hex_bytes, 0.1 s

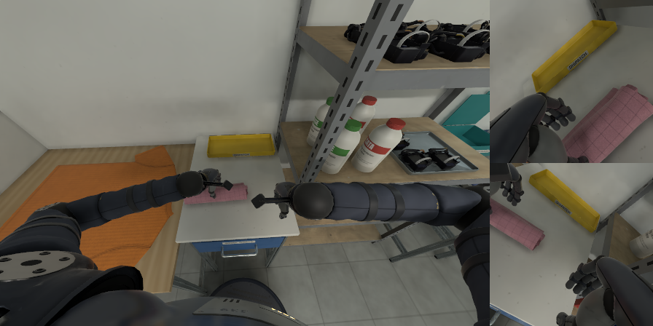R 114 490 239, 0 99 -10, -3 10 99, 36, tips 15 21 124, 21 72 125, 4 72 125, -13 73 121, -27 75 109. L -119 569 364, 5 100 3, -9 4 -99, 54, tips 15 -12 125, 21 -81 125, 4 -81 125, -13 -81 122, -28 -83 109. Base. Camera 632, 0 75 66, 100 0 0

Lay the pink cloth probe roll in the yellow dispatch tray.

800800800800800800A148008008008008008008008008008008008008008008007F980085F800800800B068007C7800800839800800839800800839800800836800800800800
